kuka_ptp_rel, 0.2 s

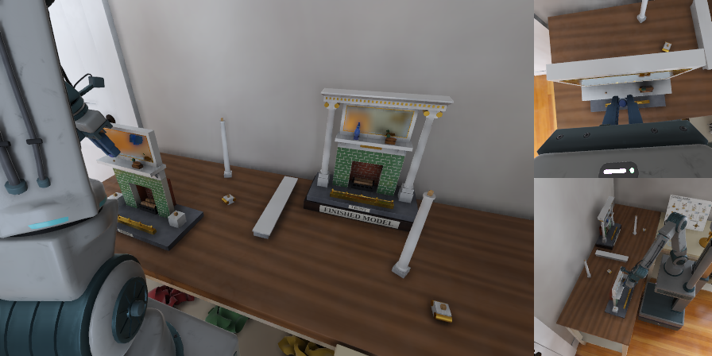R joints -21 14 40 114 -41 50 86, 389 342 248, 41 -2 -91, -4 -100 0, 14. Torso joints 528. Base. Camera -16 -258 525, 79 33 -52, 37 -93 -2

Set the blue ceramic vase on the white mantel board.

PTP_REL {A1 -1.79, A2 3.07, A3 -0.58, A4 -2.92, A5 -1.91, A6 1.52, A7 0.74}
GRIP(0.0)
